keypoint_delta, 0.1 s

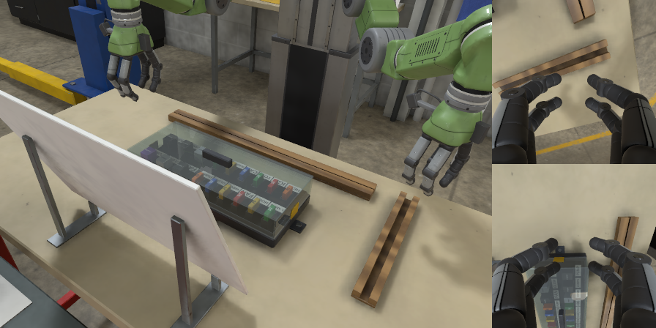R -237 380 799, 1 100 1, 54 -1 84, 40, tips 19 -28 147, 18 28 146, -18 28 146, -18 -28 146. L 346 406 522, -4 100 -2, 82 5 56, 33, tips 18 25 147, 18 -25 147, -18 -25 146, -18 25 147. Base. Camera 530, 2 59 80, 100 -4 0

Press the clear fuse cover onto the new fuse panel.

done
